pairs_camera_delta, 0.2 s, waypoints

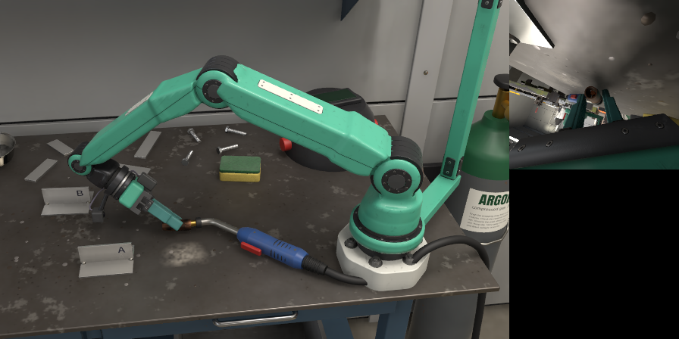R -163 107 1191, 79 59 20, -17 -11 98, 30. Camera 779, 1 -83 -56

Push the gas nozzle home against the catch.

position x=-1 y=-9 z=-1 rotation rx=+0.6 ry=+0.1 rz=+0.0 grip=+4
